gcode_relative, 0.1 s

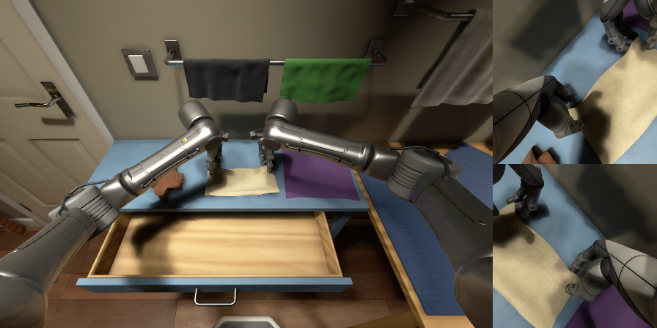R 640 -78 853, -37 -9 -93, 90 23 -38, 19, tips 16 33 134, 25 68 135, 7 68 135, -11 69 132. L 630 118 852, -37 8 -92, -90 19 38, 20, tips 16 -32 134, 25 -69 135, 7 -69 135, -11 -69 131. Base. Head 0 47. Camera 136 0 1413, 68 0 -73, 0 -100 0

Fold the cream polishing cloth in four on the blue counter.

T1 G91 G1 X0.5 Y0.1 Z0.8 A0.2 B-0.9 C0.0 S22.5
T1 M100 (thumb) 0.2 -1.1 -0.5
T1 M100 (index) 0.0 1.7 0.0
T1 M100 (middle) 0.0 1.7 0.0
T1 M100 (ring) 0.0 1.2 -0.5
T2 G91 G1 X1.0 Y-0.4 Z1.2 A-0.3 B-0.6 C0.0 S25.4
T2 M100 (thumb) -0.3 1.5 0.0
